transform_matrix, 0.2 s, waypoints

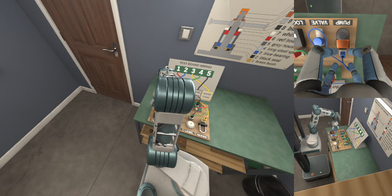R 436 241 95, 0 0 -100, 70 71 0, 51, tips 0 -35 157, 34 0 158, 0 35 158, -35 0 158. Base. Head 20 52. Camera 11 188 705, 58 21 -79, 33 -94 0
matrix: -0.712 0.702 -0.003 0.436 0.702 0.712 0.003 0.241 0.004 0.000 -1.000 0.095; gripper: 0.051; thumb: 0.000 -0.035 0.157; index: 0.034 0.000 0.158; middle: 0.000 0.035 0.158; ring: -0.035 0.000 0.158
base: 0.000 0.000 0.000
head: 0.341 0.909

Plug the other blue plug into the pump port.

matrix: -0.713 0.701 -0.001 0.436 0.701 0.713 0.001 0.241 0.001 -0.001 -1.000 0.104; thumb: 0.000 -0.036 0.157; index: 0.036 0.000 0.158; middle: 0.000 0.036 0.158; ring: -0.036 0.000 0.158
base: 0.000 0.000 0.001
